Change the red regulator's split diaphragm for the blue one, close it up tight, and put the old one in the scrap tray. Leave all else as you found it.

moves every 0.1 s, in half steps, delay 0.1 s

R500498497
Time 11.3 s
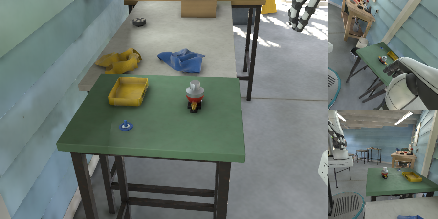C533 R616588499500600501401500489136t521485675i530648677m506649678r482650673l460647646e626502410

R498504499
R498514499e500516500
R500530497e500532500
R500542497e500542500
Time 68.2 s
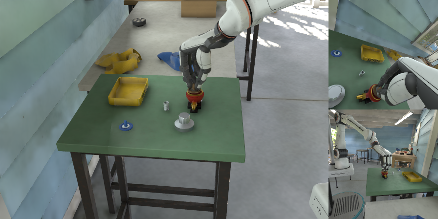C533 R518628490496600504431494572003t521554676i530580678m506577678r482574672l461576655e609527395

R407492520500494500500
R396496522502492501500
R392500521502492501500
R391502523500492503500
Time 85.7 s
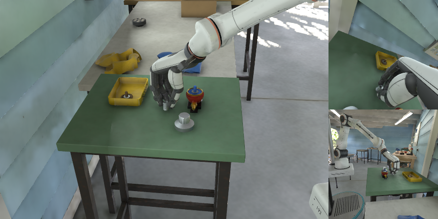C533 R497641484495600504422494562006t521552676i530585678m506572677r482573673l460575655e596531404

R504464501
R515444503500504500500
R533436506500508500500
R555434512500510500500
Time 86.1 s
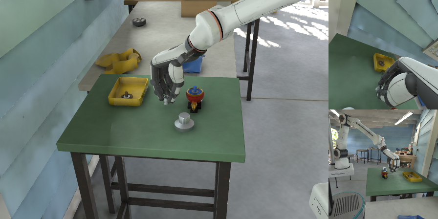C533 R498634485496600504423494564006t521551676i530585678m506572677r482572672l461575655e599530402

R573440518500512500500
R579456520500512500500
R572472517498510499500
R555490512500506497500
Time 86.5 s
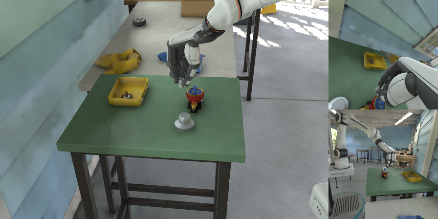C533 R512622488495600505429493570005t521551676i530585678m506572677r482572672l461575655e609527395

R537502510
R519506504
hold
R501500498
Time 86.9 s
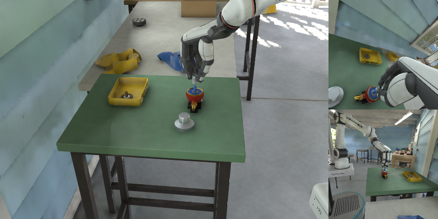C533 R520621490495600505431494572005t521551676i530585678m506572677r482572672l461575655e612526392

hold
hold
hold
R501510498
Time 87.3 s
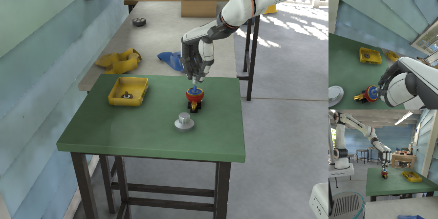C533 R520622490496600505431494572005t521551676i530585678m506572677r482572672l461575655e612526392

R502520497
R501522496
R500518497
R500516500
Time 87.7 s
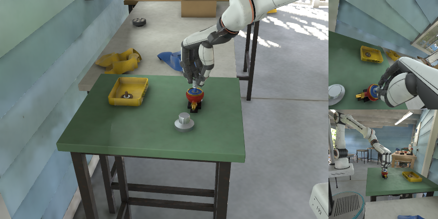C533 R520625490496600505431494572005t521551676i530585678m506572677r482572672l461575655e611526393

R501514498
R501510498
R501508498
hold
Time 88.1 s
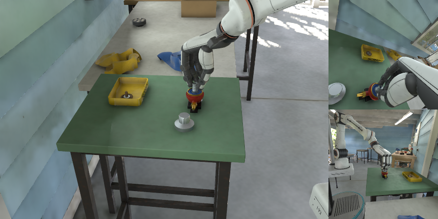C533 R520629490496600505431494572005t521551676i530585678m506572677r482572672l461575655e611526394

hold
Rt500504499i500496499
hold
hold
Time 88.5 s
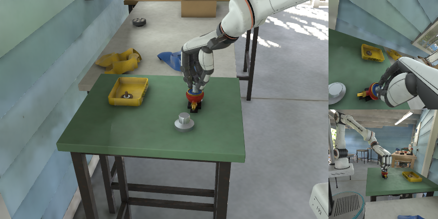C533 R520629490496600504431494572005t521552676i530585678m506572677r482572672l461575655e610526394

hold
hold
Rt500503499i500497499
Rt500501500i500499500
Rt500499500i500501500m500501500r500501500l500501500
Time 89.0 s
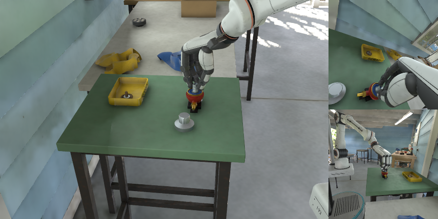C533 R520629490496600505431494572005t520552676i530585678m506572677r482572672l461575655e610526394

Rt500498500i500502500m500502500r500502500l500502500
Rt500498500i500502500m500503500r500503500l500503500
Rt500497500i500503500m500503500r500503500l500503500
R501500498t501495500i500504500m500509500r500509500l500508500
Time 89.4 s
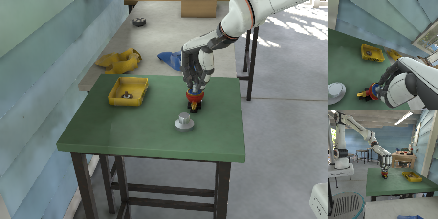C533 R520629490496600505431494572009t520550676i530587678m506574677r482574672l461577655e610526394

Rt501497500i500502500m500512501r500511500l500508500
Ri500499500r500510500l500508500
Ri500497500l500507500
R500494500t500498500i500500499m500504500r500505500l500507500
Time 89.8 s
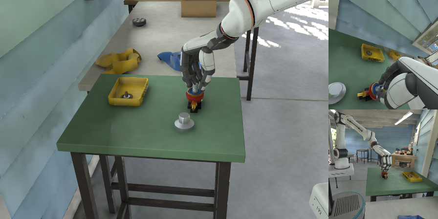C533 R521629490496600505431494572020t521546676i530589679m506585678r482585672l461586655e610526394

R500480500t500495500i500504500m500506500r500506500l500508500
R499468494500498500500t500498500i500502500m500503500r500503500l500503500
R494462481500488500500t500494500i500506500m500506500r500506500l500506500
R487466466498476499500t500492500i500507500m500507500r500508500l500508500
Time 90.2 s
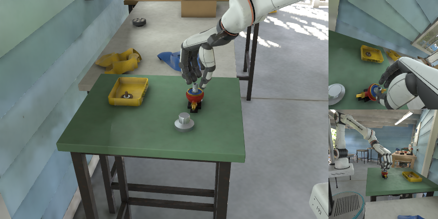C533 R520625490496600505430494572027t521542676i530591678m506591678r482591672l461594655e611526393

R484476454498464499500i500507500m500507500
R481488444498454499500
R479498440497446498500
R477502442497442498500t501500500
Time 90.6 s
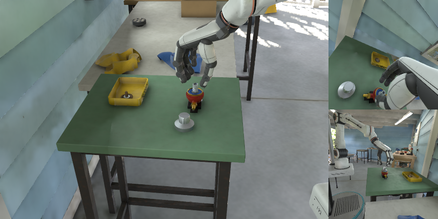C533 R517620480497600504415495552042t521535676i530598678m506598678r482599672l461602655e613526391

R479508443497442498500
R479512443497442498500
R479520443495444497500
R479526443495448497500
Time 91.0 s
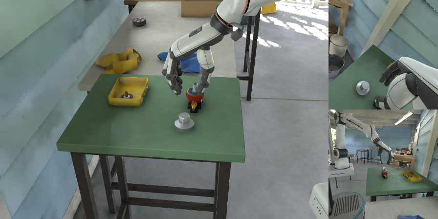C533 R512622468498600502401498511042t521535676i530598678m506598678r482599672l461602655e611526394

R484532457496460499500
R491532474497474500500
R498522489497486500500
hold
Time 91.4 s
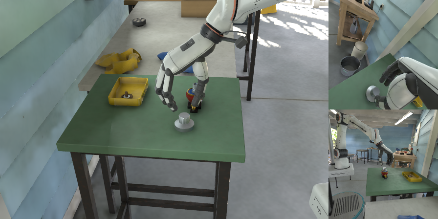C533 R509628459500600501402500481042t521535676i530598678m506598678r482599672l461602655e605528399

hold
hold
R504512498
R504524498
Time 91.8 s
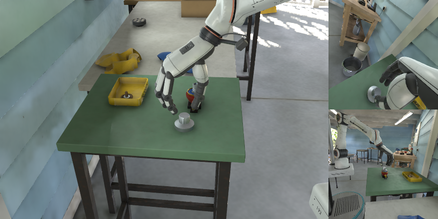C533 R509629459500600500402500478042t521535676i530598678m506598678r482599672l461602655e605528400

R504528498
R501522498t500502500i500497500m500497500r500498500l500497500
R501520498t500504500i500495500m500495500r500495500l500495500
R501516498t500504500m500495500l500495500
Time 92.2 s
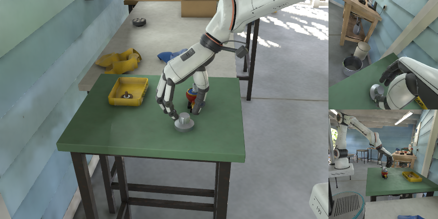C533 R509635459500600500402500479041t521535676i530597678m506598678r482599672l460602655e604529401

R501512498t499500500i500499500m500499500r500496500
R503508500t500503499i500497499m500499499
R501504498t500501500i500499500m500499500
Ri500498500m500499500
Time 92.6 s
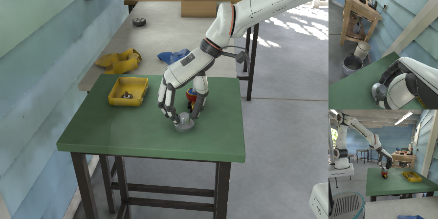C533 R509638458500600500402500479034t521538676i530593678m506594678r482594672l460597655e603529402

Rt500504500i500498500m500499500
Rt500501500i500498500m500498500r500498500l500497500
Rt500504500i500495500m500495500r500496500l501494500
Rr500496500
Rt500503500i500499500m500495500r500496500l500494500
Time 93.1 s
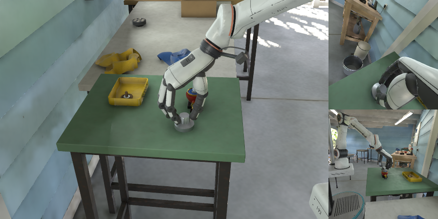C533 R509638458500600500402500479028t522541676i530590678m506591678r482591672l461594655e603529402

Rt500501500i500499500m500500499r500494500l500494500
Rt500505499i500497499m500500499
Rt501508498i499494498m500499499r500496500
Rt501507498i499495499
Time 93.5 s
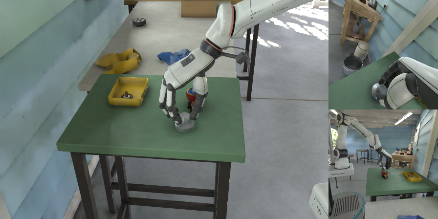C533 R509638458500600500402500479026t521542677i530589678m506589677r482585672l461586655e603529402

Rm500497500
hold
Rt500506499
hold
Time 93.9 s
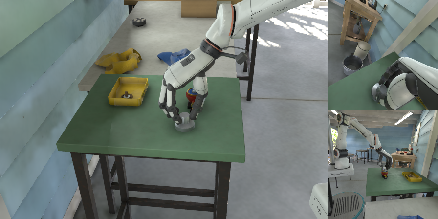C533 R509638458500600500402500479024t522543676i529588678m506588678r482583672l461586655e603529402

Rt500507498
R502496501t501509498i500494498m500497499r500498500l500499500
R502482501498498499500
R500466503500492500500
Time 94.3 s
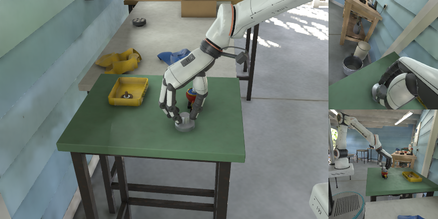C533 R509638458500600500402500479024t521543676i530587678m505588678r482583672l461585655e603529402

R505444513500480500500t501510498
R511430525500466500500
R516428546500454500500
R520436561498446499500
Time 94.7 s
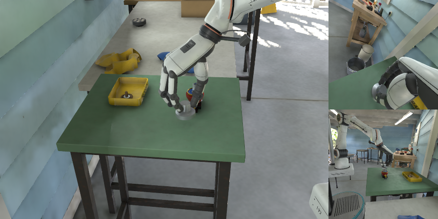C533 R510627461499600500407500464023t521543676i530587678m505588678r482581672l461585655e603529404

R525450575497442498500
R528462581498442499500
R529478580500450497500
R528492574500458497500
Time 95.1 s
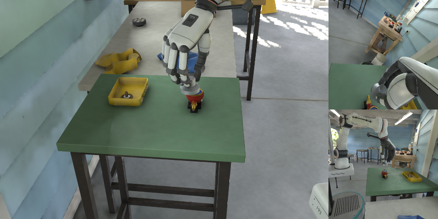C533 R515615476499600501429499429023t521543676i530587678m505588678r482581672l461585655e594537420

R520508554498472496500
R511518533500484497500
R505514513
R503504502500498497500
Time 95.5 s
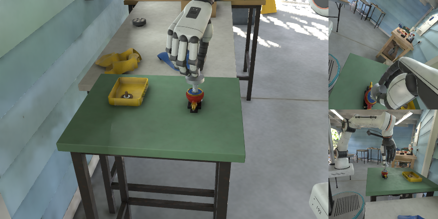C533 R520616488499600500447499415023t521543676i530587678m505588678r482581672l461585655e588547433

hold
hold
R502514497
R502528497
